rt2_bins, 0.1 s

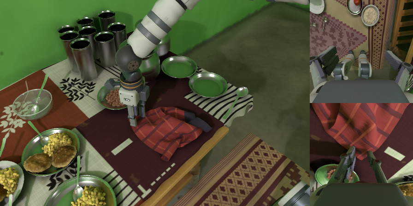R 313 -575 28, 0 0 -100, 82 57 0, 34. L 337 -65 131, 0 0 -100, 0 -100 0, 120. Camera 553 -131 612, -40 -56 -72, -80 60 -2

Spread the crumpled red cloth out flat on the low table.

0 128 128 128 128 128 128 183 128 128 128 128 128 128 0
